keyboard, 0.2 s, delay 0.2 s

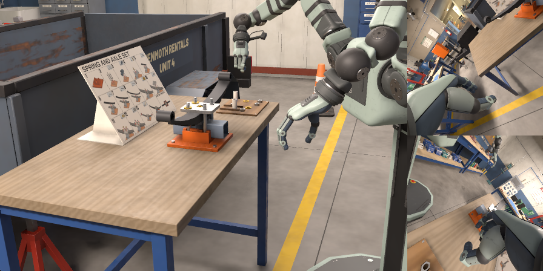R 138 409 1836, 0 100 -2, -18 -2 -98, 22, tips 14 15 91, 13 63 92, 5 37 62, -8 34 55. L 203 390 1020, 0 100 0, 100 0 -10, 40, tips 37 -22 103, 17 -75 105, 6 -75 107, -11 -74 102. Base. Camera 1388, -1 34 94, 100 3 0

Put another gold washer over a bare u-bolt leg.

R> d9 f15 w33 q7 j1 x1 L> w1 x1
